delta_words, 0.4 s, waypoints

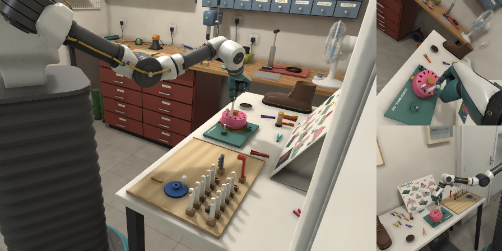R 207 372 1021, 0 100 0, 56 0 83, 2, tips 15 35 124, 16 57 126, 7 45 63, -10 42 56, -22 42 51. Base. Camera 535, 2 45 90, 100 -5 0

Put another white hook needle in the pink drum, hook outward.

R left 5 down 10 cw 2 tipright 1 close 2t502517494i503482493m500500500r501500500l501499501 B500500500
